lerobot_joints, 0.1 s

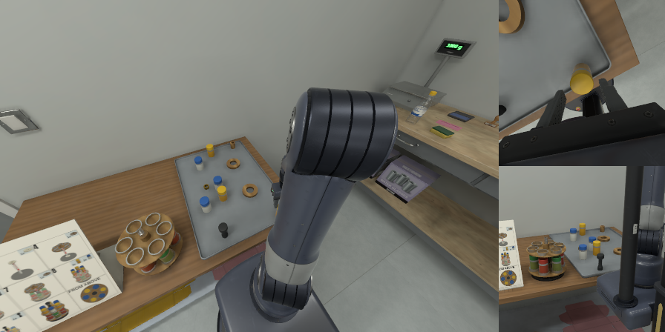R joints 38 16 120 0 44 -23, 283 -176 109, 0 0 -100, -27 -96 0, 56. Torso joints 501. Base. Camera 13 117 708, 63 -31 -71, -45 -89 0
{"j1.pos": 38.3, "j2.pos": 15.8, "j3.pos": 120.0, "j4.pos": -0.1, "j5.pos": 44.0, "j6.pos": -22.7, "grip.pos": 51, "t1.pos": 500.5, "forward.pos": 0.0, "left.pos": 0.0, "turn_left.pos": 0.0}

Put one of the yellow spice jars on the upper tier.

{"j1.pos": 38.2, "j2.pos": 16.6, "j3.pos": 120.1, "j4.pos": -0.1, "j5.pos": 43.2, "j6.pos": -22.6, "grip.pos": 51, "t1.pos": 500.5, "forward.pos": 0.0, "left.pos": 0.0, "turn_left.pos": 0.0}
